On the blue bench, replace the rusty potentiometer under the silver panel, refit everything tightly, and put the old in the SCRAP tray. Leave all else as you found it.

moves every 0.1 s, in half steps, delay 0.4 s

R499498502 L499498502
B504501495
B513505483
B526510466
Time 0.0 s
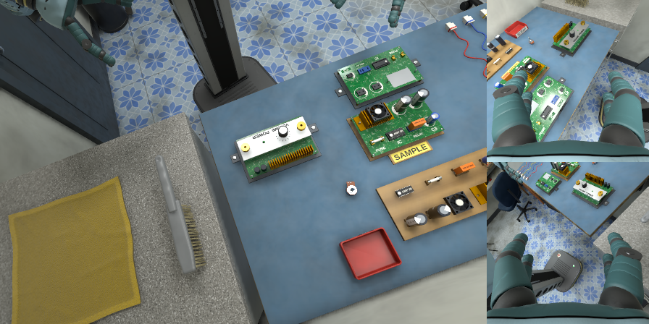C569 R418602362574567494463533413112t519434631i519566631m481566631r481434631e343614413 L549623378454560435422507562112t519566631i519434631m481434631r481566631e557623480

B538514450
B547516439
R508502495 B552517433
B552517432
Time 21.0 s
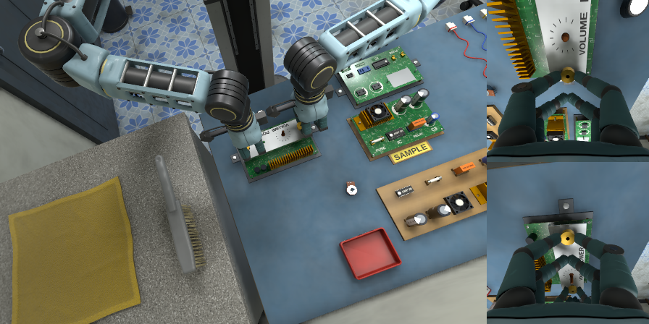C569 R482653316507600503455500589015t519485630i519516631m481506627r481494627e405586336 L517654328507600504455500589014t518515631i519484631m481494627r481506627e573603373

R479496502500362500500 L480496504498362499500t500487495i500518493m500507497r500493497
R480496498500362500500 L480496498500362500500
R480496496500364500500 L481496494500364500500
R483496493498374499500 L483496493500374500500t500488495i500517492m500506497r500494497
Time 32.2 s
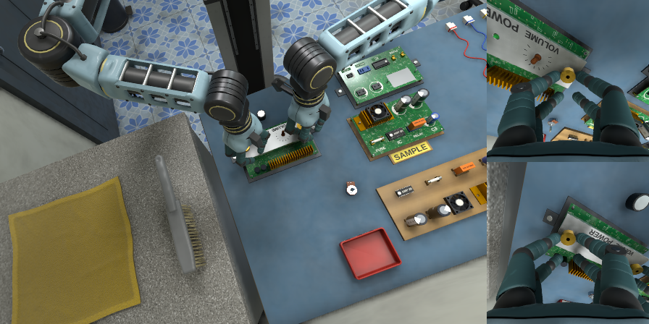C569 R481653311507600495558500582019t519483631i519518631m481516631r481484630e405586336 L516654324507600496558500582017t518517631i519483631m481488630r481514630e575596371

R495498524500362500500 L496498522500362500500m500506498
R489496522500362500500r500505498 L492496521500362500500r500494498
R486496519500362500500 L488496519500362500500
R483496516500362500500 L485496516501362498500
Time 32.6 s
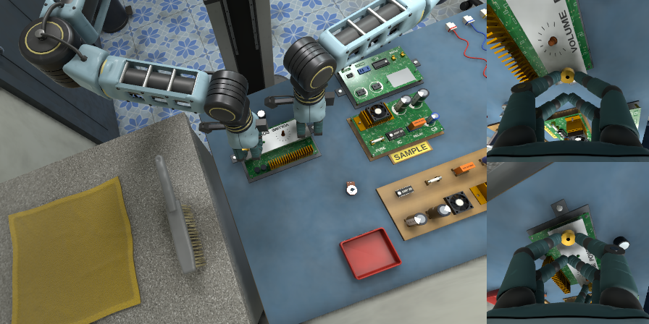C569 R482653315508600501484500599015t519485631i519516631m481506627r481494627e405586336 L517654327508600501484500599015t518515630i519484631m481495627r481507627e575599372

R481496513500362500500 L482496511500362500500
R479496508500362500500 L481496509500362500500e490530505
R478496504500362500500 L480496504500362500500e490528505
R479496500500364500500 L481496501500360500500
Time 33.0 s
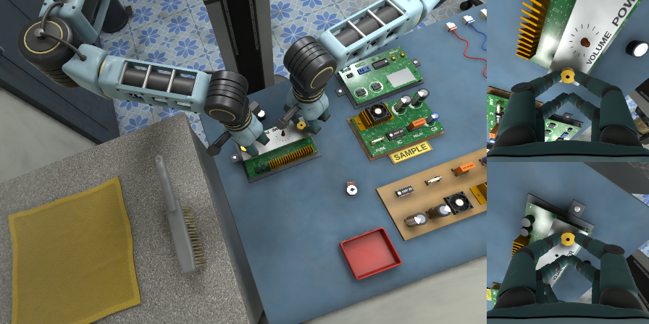C569 R480653318505600507416500555015t519485631i519516631m481506627r481494627e405586336 L515654330504600507417500555015t518515630i519484631m481495628r481507628e574602373

R480496496500366500500 L480496496500362500500
R481496494498374499500 L483496495500372500500
R486496492498388499500 L487496494500388500500
R489496495498416499500 L491496495500416500500
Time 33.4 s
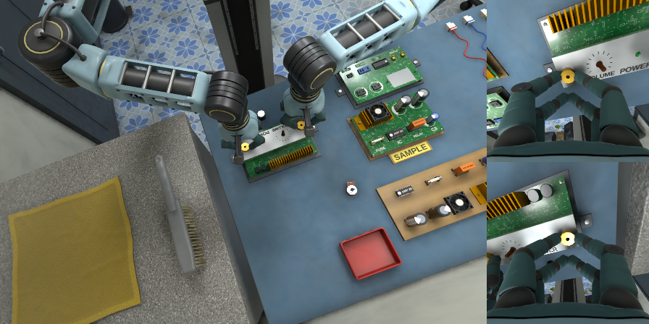C569 R477653318498600509403500475015t519484631i519516631m481506627r481494627e405585336 L512653331498600508403500475015t518515631i519484631m481495628r481507628e572606374

R493496496500442500500 L495496496499442498500
R494496498500470500500 L496496501499470498500
hold
L499496504500496500500
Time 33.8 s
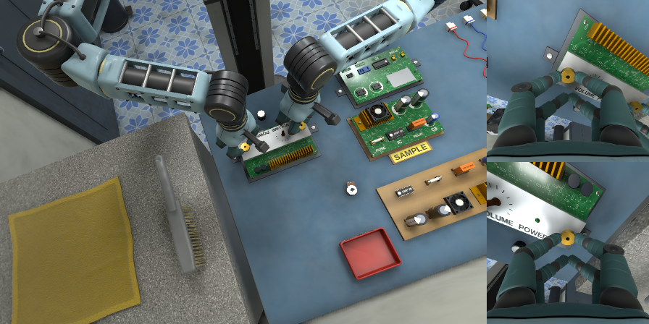C569 R474653317494600505441500419015t519485631i519516631m481506627r481494627e405585336 L509653329493600505441500419015t518516631i519484630m481495628r481507628e572609374

R497496503498500499500
hold
hold
R499498504500500500500 L499498504500500500500
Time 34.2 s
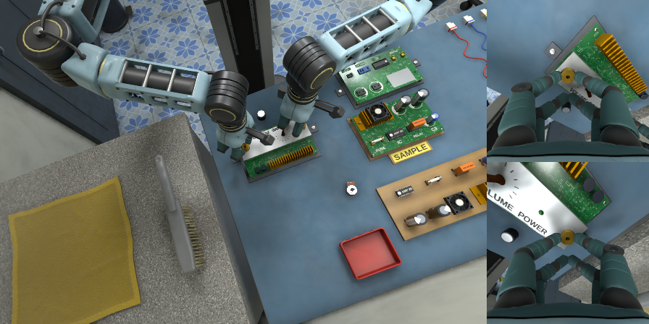C569 R474653316493600505453501412015t519485631i519516631m481506627r481494627e405585336 L509653328493600504453500412015t518516631i519484630m481495628r481507628e571610374

hold
hold
hold
R499498504500500500500 L499498504500500500500
hold
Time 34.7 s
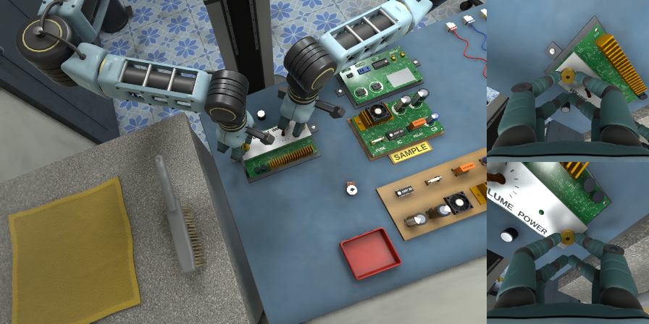C569 R474653316493600504454500411015t519485631i519516631m481506627r481494627e405585336 L509653328492600504454500411015t518516631i519484630m481495628r481507628e571610375

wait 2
Ri501485494 Li500515494m500505497r500495497
R499496504498506499500t500505498i500493497m500498499r500502499 L499496504498506499500t500495499i500507498m500502499r500498499
R499496504498516499500t500499500i500501500m500501500r500499500 L500496506499514498500t500501500i500499500m500499500r500501500
R500496506498540499500t500498500i500502500m500503500r500497500 L502496509499538498500t500502500i500498500m500497500r500503500
R503496509500566500500t500496500i500504500m500505500r500495500 L505496512500564500500t500504499i500496499m500495500r500505500
R509498511500598500500t500495500i500506500m500508502r500491502 L511498512500598500500t500505500i500494500m500489502r500509502
R515500513500622500500t500495500i500504500m500510503r500490503 L516498511500622500500t500505500i500496500m500488502r500510502
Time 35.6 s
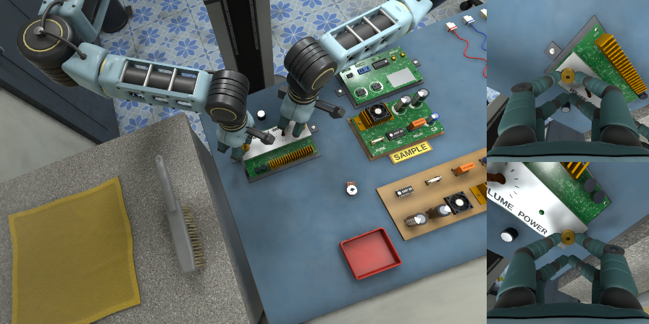C569 R474653316492600504452500413017t519484631i519517631m481507627r481493627e406585336 L509653328493600504451500413017t518517631i519483631m481494628r481508628e571610375

R520500510500636500500t500497500i500502500m500509503r500491503 L520500510500636500500t500502500m500490502r500509502
R521500508500642500500t500499500m500507502r500493502 L521500506500640500500m500493501
R520500504500644500500 L520500504500642500500t500499500m500496501r500504501
R519500499498644499500m500503501r500497501e500500500 L520498497500644500500
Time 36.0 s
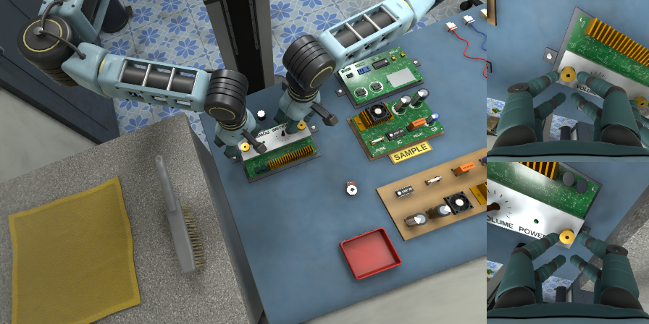C569 R475653318495600507415500448027t519478631i519522631m481514629r481486629e406586336 L510653330496600507415500448027t518522631i519479631m481485629r481515629e572607374

R519500493498644499500 L519498493500644500500
R516498490500642500500 L518498489500644500500m500499501
R515498486500642500500 L514500488500644500500
R511498484500644500500 L511500484500644500500
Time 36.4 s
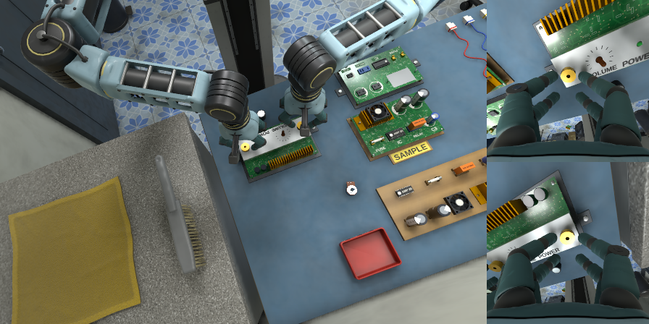C569 R479653318502600508405500531029t519477631i519522631m481521631r481479631e405587336 L514653331503600508405500530027t518522631i519478631m481479630r481521631e573603373

R505500483500644500500 L506498481500642500500
R501500482500644500500 L501498482500642500500
R495500482498642499500 L495500482500642500500
R493500483498636499500 L493500483500636500500
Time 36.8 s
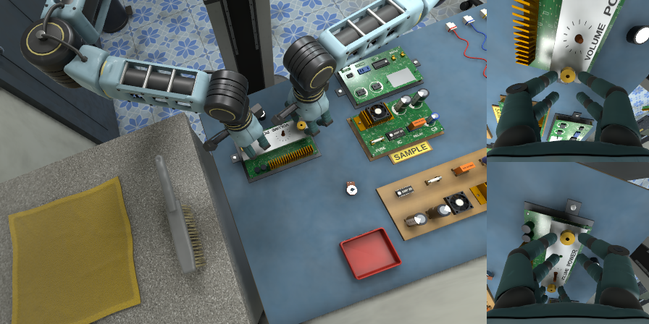C569 R482653316507600504452500588029t519477631i519522631m481522631r481478631e405587336 L517653329507600504452500588027t518522631i519478631m481478631r481522631e574600372

R493500488500612500500e500496500 L491500487500612500500
R494498492500582500500 L492498491500582500500
R495498496500548500500 L495498496500548500500
hold
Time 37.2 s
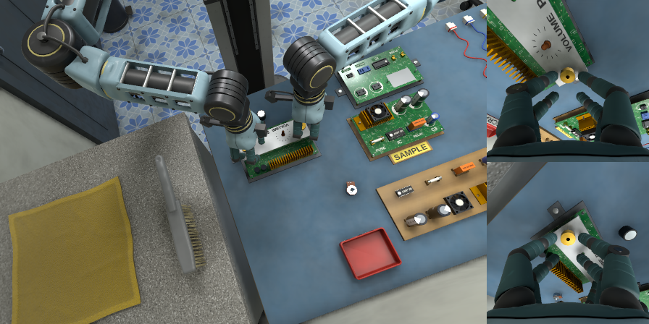C569 R482653312507600497535500594029t519477631i519522631m481522631r481478631e405587336 L517653325508600497535500594027t518522631i519478631m481478631r481522631e575596371

hold
hold
hold
R502500501t500505500i500495500m500495500r500505500 L501500502t500496501i500504501m500505500r500496501
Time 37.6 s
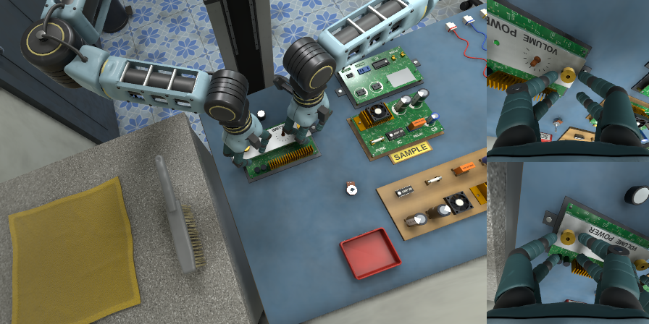C569 R481653311505600494574500567029t519477631i519522631m481522631r481478631e405587336 L516653323506600494574500567027t518522631i519478631m481478631r481522631e575594371

R502500501500498500500 L501500502499498502500
Rt500505500i500495500m500495500r500505500 L501500502t500495500i500504500m500505500r500495500
R501500502500494500500t500505500i500495500m500495500r500505500 L501500502500494500500t500495500i500505500m500505500r500495500
R503498505500480500500t500502499i500497499m500497499r500503499 L503500505500480500500t500496498i500505498m500504498r500495498
R504498507500460500500t500505498i500491497m500492497r500508497 L502500507500460500500t500493497i500511496m500509496r500490496
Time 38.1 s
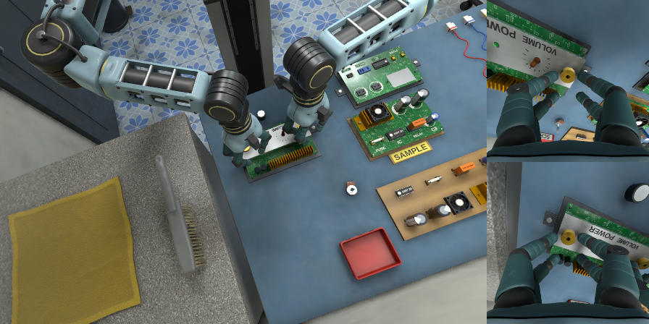C569 R481653310505600494575500567022t519481631i519519631m481519631r481481631e405587336 L516654323505600494574500567022t518519632i519480631m481481631r481519631e575595371

R505498512500426500500t500509496i500485494m500487494r500513494 L505498512498426499500t500490496i500517493m500514494r500486494
R507498517500396500500t500510496i500484493m500487494r500513494 L507498517500396500500
R504498520500374500500t499510496i500483493m500490496r500510496 L504498520500376500500t501489496i500517494r500492497e495522503
R502498521501366498500m500494498r500506498 L502498521500366500500m500506498
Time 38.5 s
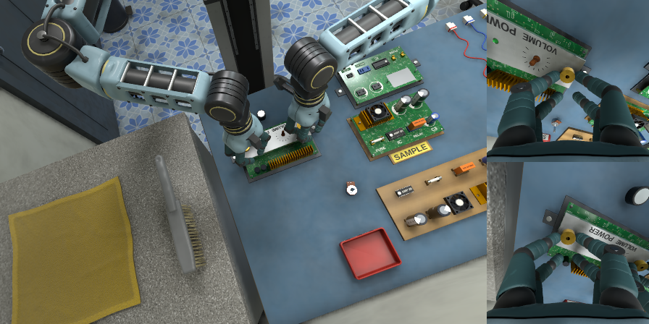C569 R481653311506600494570500572019t519483631i519518631m481515631r481485631e406587336 L516654323505600495569500572018t518516631i519482631m481485630r481515631e575595371

R498496522501364498500i500484494 L498496522500364500500
R494496521500362500500t500510497 L494496521500362500500t500489496
R490496520498362499500 L490496520500362500500
R486496519500362500500 L487496517501362498500
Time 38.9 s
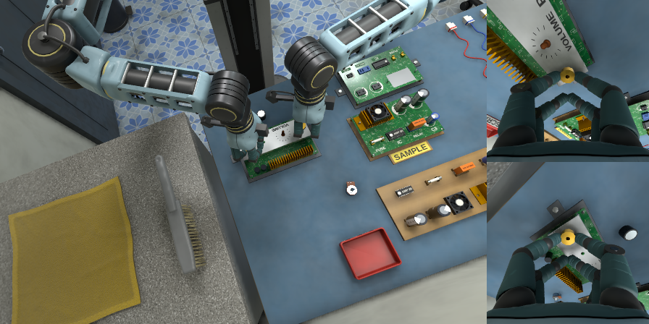C569 R483653314508600500505500600016t519484630i519516631m481506627r481494627e406587336 L518654326508600499505500600016t519516631i519483631m481494627r481506627e575598372

R483496516500362500500 L485496514500362500500
R482498511500362500500e507492498 L482498511500362500500
R479496506500362500500 L481496507500362500500
R478496504500362500500 L480496504500362500500
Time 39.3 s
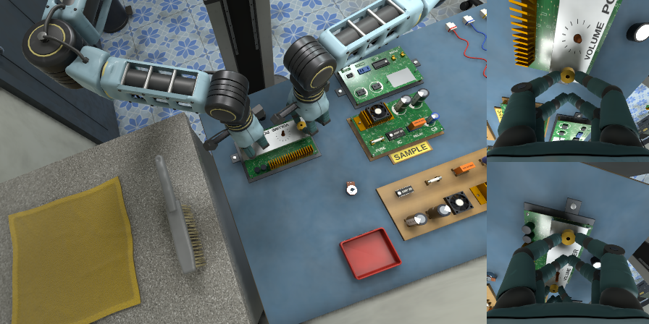C569 R481653317506600506429500571016t519484630i519516631m481506628r481494628e405587336 L516653330506600505429500571016t518516631i519484631m481494627r481506628e574601373

R480496498500362500500 L482496499500362500500
R481496494500364500500 L482496497500364500500
R483496493500374500500 L485496494500374500500
R486496492500388500500 L488496492500388500500e491522503
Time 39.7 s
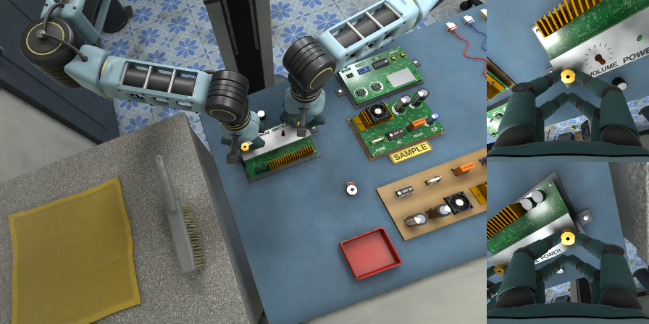C569 R478653318500600509400500495016t519484631i519516631m481506628r481494628e406586336 L513653331500600508400500496016t518516631i519484631m481494627r481506628e573605373

R492496493498416499500 L492496493500416500500
R495496496498442499500 L495496496498442499500
R496496499500470500500 L498496499499468498500
hold
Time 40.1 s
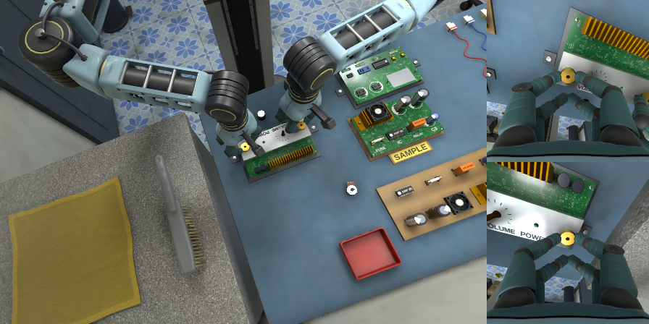C569 R475653317494600506432500427015t519484631i519516631m481506628r481494628e406586336 L510653329494600506431500427015t518516631i519484631m481494627r481506628e572608374

R499496502500496500500
L499496504500500500500
hold
L499498502500500500500
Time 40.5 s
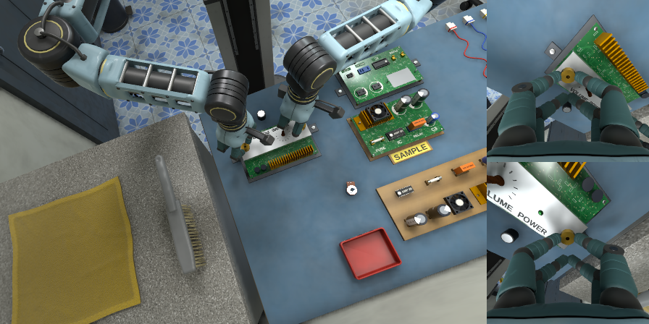C569 R474653316492600504453500412015t519484631i519516631m481506628r481494628e406585336 L509653328493600504453500412015t518516631i519484631m481494627r481506628e571610374

hold
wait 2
R499496502500504500500t500509497i499487495m500495498r500505498 L501498504500504500500t500491497i500514495m500504498
R501496504500512500500t500504499i500494498m500498499r500502499 L502496507500512500500t500496499i500506498m500502499r500498499
R504496507498536499500t500499500i500501500m500501500r500499500 L503496509500536500500t500501500i500499500m500499500r500501500
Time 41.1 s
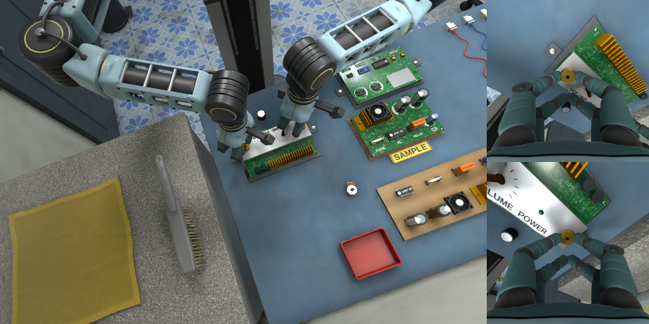C569 R474653316492600504453500412015t519484631i519516631m481506628r481494628e406585336 L509653328493600505453501412015t518516631i519484631m481494627r481506628e571610374

R505498510498564499500t500497500i500503500m500503500r500497500 L507496511498564499500t500503500i500497500m500497500r500503500
R511498514498598499500t500496500i500504500m500505500r500495500 L511498514498598499500t500504499i500495499m500495500r500505500
R515500513500622500500t500495500i500505500m500510502r500490502 L515498513500622500500t500505500i500494500m500490502r500510502
R518500510500636500500t500497500m500511503r500489503 L518500510500636500500t500504500i500496500m500489503r500511503
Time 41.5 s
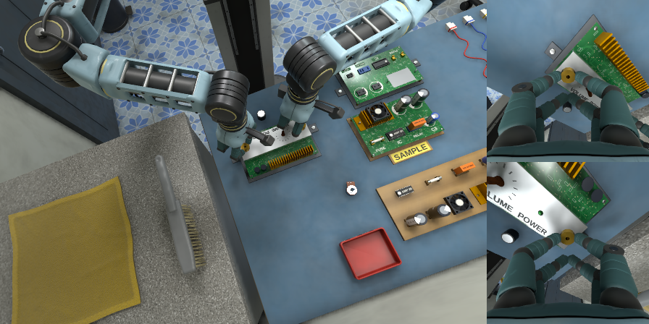C569 R474653316492600505449500414017t519483631i519516631m481507628r481493628e406585336 L509653329493600505449501414017t518517631i519484631m481494628r481507628e571610374

R519500506500642500500i500502500m500509503r500491503 L521500506500642500500t500501500i500498500m500490502r500509502
R520500502500644500500m500506502r500494502 L520500502500644500500m500494502r500506502
R519500499500644500500m500504501r500496501 L521498500500644500500m500496501r500504501
R518500495498644499500e500500500 L519500493500644500500
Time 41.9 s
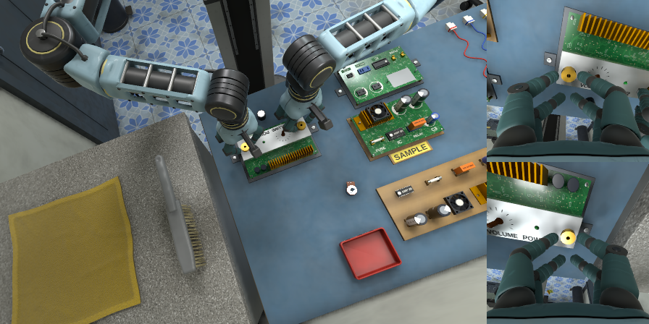C569 R476653318497600508406500467028t519478631i519522631m481515629r481485629e406587336 L512653331498600508406501467028t518523631i519478631m481485629r481515629e572606373

R517498491498644499500 L518498489500642500500
R514498488500642500500 L515500486500642500500
R511500484500642500500m500501500 L511500484500642500500
R505500483500644500500 L505498483500644500500
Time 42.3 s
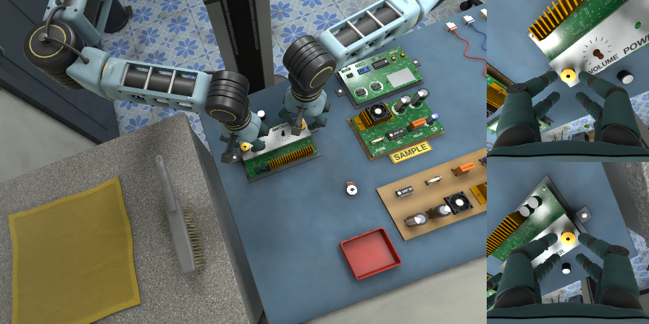C569 R480653318504600507414500550028t519478631i519522631m481521631r481479631e405588336 L515653330504600507414500551028t518522631i519478631m481479631r481521631e574602373

R501500482500644500500 L501498482500644500500
R495498482500642500500 L495498482500642500500
R493498483498636499500 L493500483500636500500
R491498487498612499500e502496499 L491500487500612500500
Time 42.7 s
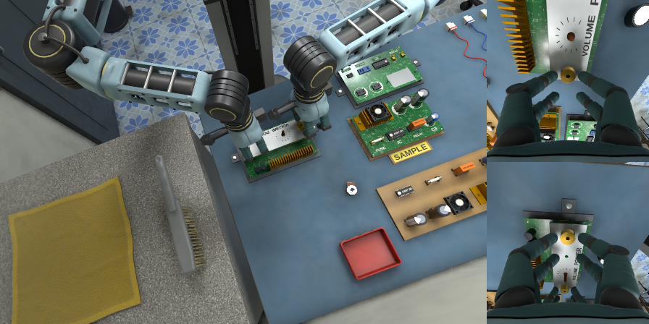C569 R482653315508600502482500598028t519478631i519522631m481522631r481478631e405588336 L518653327508600501482500598028t518522631i519478631m481478631r481522631e575598372

R494500492500582500500 L494500492500582500500
R495500496500548500500 L495498496500548500500
L498498499
hold
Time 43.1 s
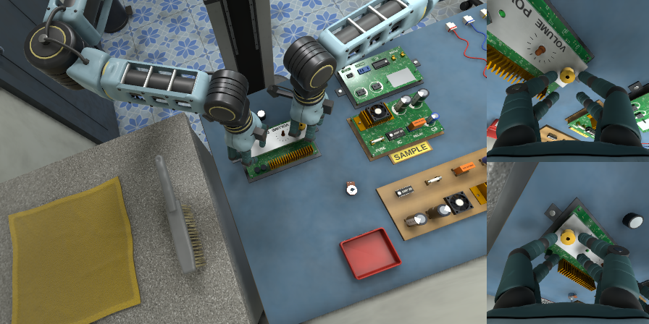C569 R481653311507600495559500581028t519478631i519522631m481522631r481478631e405589336 L517654324507600495559500581028t518522631i519478631m481478631r481522631e575595371

R499498502
hold
Rt500505500i500495500m500495500r500505500 Lt500496500i500505500m500504500r500495500
hold
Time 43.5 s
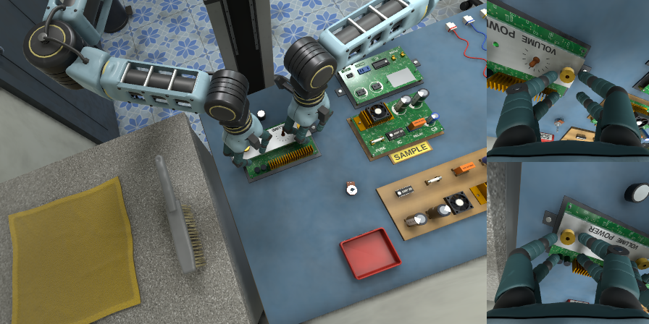C569 R481653311505600494575500567028t519478631i519522631m481522631r481478631e405588336 L516653323505600494575500566028t518522631i519478631m481478631r481522631e575595371

R499500502500498500500t500505500i500495500m500495500r500505500 L499498502498498499500t500496500m500504500
Rt500505500i500495500m500495500r500505500 Lt500496500i500505500m500504500r500495500
R501500502500494500500t500503498i500495498m500496498r500505498 L499498502498494499500t500496500i500499500m500504500
R503498505500480500500t500506497i500489496m500490496r500510496 L503500505500480500500t500498499i500504499m500503499r500497499
R504498507500460500500t500510496i500483493m500486494r500514494 L504500507500460500500t500495498i500511496m500508497r500492497
